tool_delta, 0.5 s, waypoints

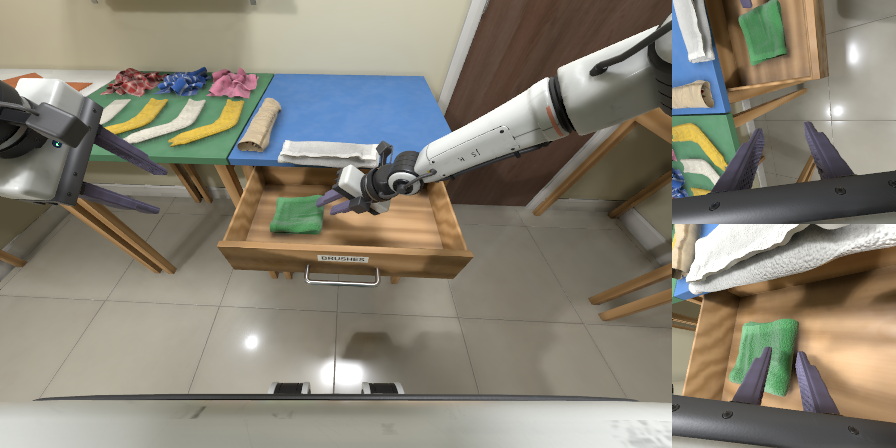R -22 451 418, -58 73 37, 77 64 -4, 36. L -315 270 290, 2 89 45, -5 45 -89, 59. Base. Head 0 52. Camera 1180, 0 78 62, 100 0 0

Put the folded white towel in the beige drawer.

R502503489497500499500 B500500500 E501500
